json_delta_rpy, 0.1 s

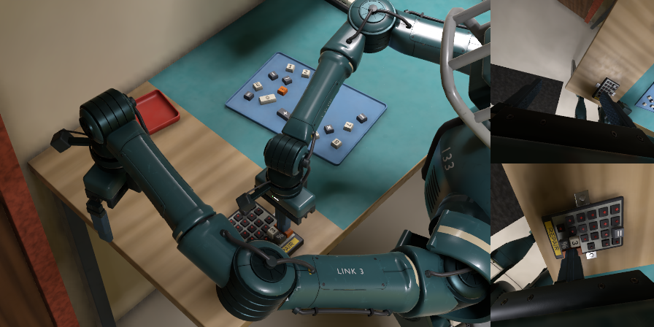R 382 94 47, 0 0 -100, 96 -28 0, 0. L 536 339 306, 0 0 -100, 0 -100 0, 110. Base. Camera 0 896 1340, 31 -54 -78, -88 -48 -2

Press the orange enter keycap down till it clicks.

{"right": {"position": {"x": 0.5, "y": -6.5, "z": 7.0}, "rotation": {"roll": 0.0, "pitch": 0.0, "yaw": -0.4}, "grip": 0.20}}
